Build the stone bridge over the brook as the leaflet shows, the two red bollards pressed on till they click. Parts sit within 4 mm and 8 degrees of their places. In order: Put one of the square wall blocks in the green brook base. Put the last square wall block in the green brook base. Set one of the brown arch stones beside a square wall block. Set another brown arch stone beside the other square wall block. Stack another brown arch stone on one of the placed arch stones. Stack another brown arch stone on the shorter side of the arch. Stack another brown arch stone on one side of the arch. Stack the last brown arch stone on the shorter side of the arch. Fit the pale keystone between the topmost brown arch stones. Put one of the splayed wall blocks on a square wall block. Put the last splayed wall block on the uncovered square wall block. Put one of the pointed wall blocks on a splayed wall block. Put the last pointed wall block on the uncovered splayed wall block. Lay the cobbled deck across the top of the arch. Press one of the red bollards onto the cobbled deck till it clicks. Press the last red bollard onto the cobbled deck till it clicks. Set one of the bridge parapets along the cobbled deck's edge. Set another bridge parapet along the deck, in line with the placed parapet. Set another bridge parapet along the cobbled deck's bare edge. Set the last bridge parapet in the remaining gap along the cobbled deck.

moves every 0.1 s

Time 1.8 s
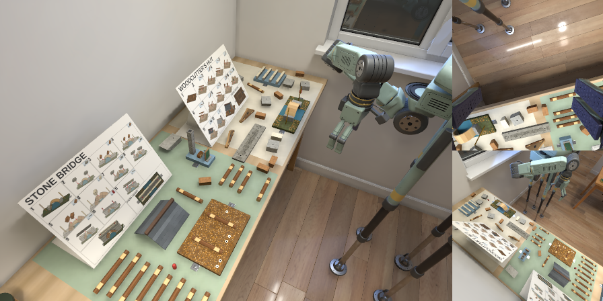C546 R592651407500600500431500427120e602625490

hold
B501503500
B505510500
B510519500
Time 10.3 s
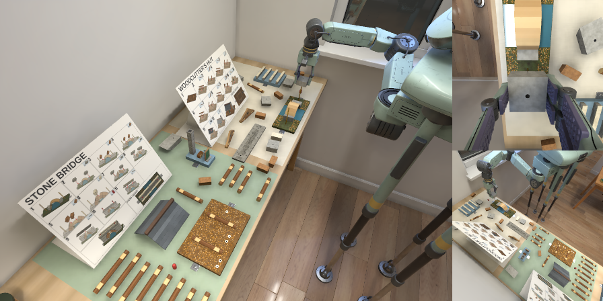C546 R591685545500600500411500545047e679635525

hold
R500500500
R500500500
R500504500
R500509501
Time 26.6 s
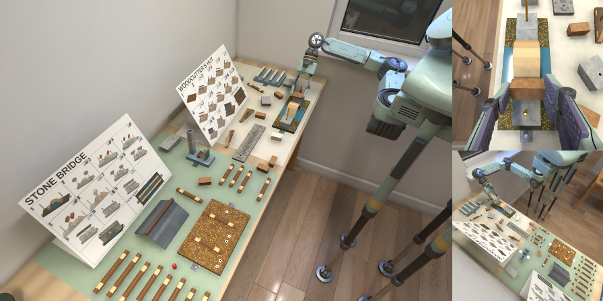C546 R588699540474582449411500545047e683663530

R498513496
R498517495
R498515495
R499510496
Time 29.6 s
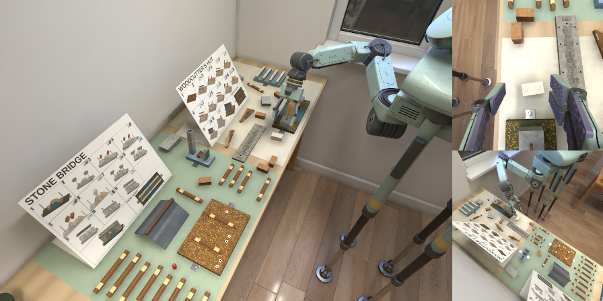C546 R559693477478588457412501547064e657643534

R477504452502501500500
R477505453502501499500e451486495
R476506452502501499500e446493494
R476506452502501499500e444502493
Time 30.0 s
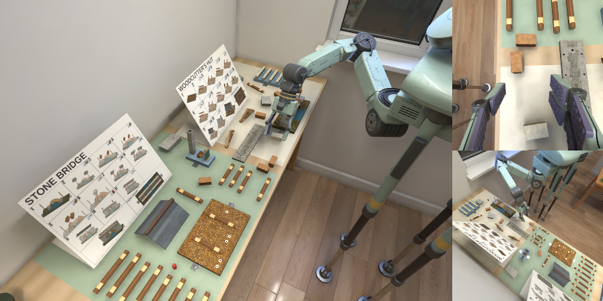C546 R549695457479589460412501548064e637637532

R476506452502501500500e443505490
R476507452
R479509458501500500500
R485511468e464501485
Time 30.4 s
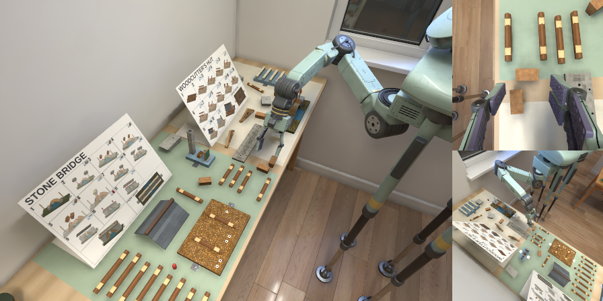C546 R540698438480590463413500549064e615637526

R491507481e478506492
Re493505498
hold
R500500501
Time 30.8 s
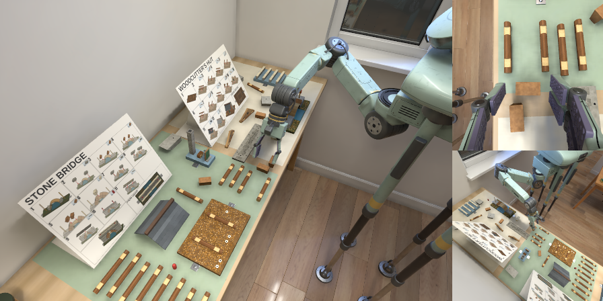C546 R538700433479591463413500549064e609638524

R499502501
R500509501
R500517500
R500523500
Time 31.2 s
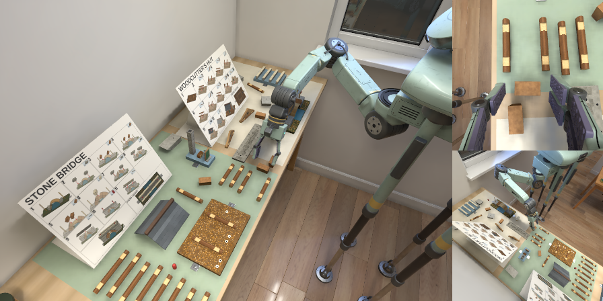C546 R537703433479590463413500549064e609640524

R500523500
R501522500
R500518500501501500474
R500511500
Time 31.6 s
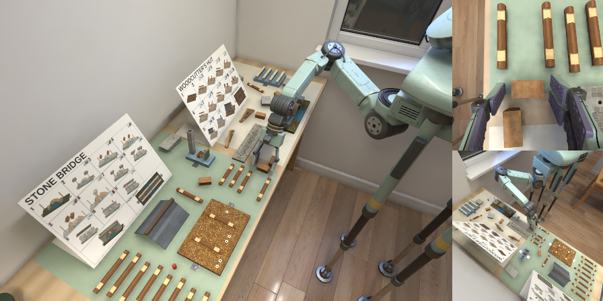C546 R537712433479591463413500549064e607643525

R500505500500500500500
hold
hold
hold
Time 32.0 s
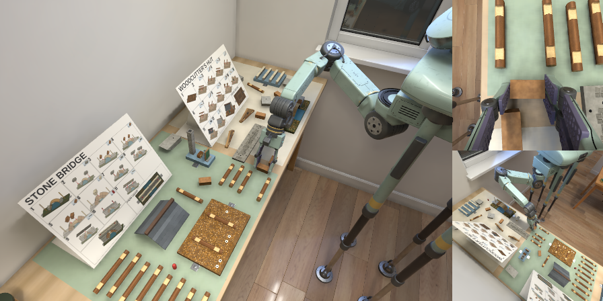C546 R537713433479591463413500549047e607643525

hold
hold
R502485502502500499500
R504469506503500498500
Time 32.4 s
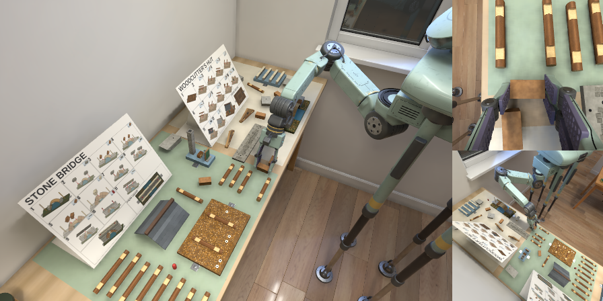C546 R538712434480591464413500549047e608642524

R509461516507500496500e510485500
R515461526510499494500e511489501
R519465535514499492500e510493502
R521469539516499491500e508495502
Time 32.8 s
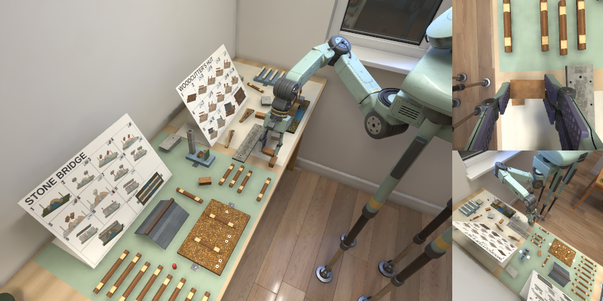C546 R543696443486596476413500549047e612637525

R520475540517499491500e503500501
R519479540517499491500e504493499
R519482540517499490500
R519483540517499490500
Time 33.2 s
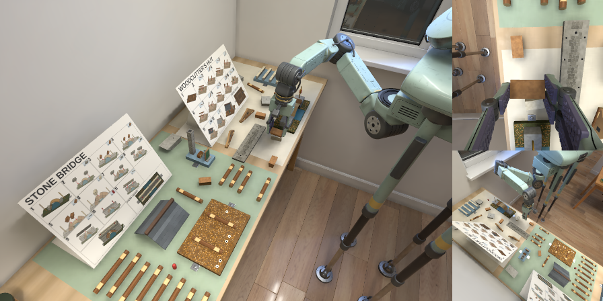C546 R551686460499600499412500547047e615634525

R518486540517499491500
R519488542517499491500
R520490543517500491500
R520491544517500491500
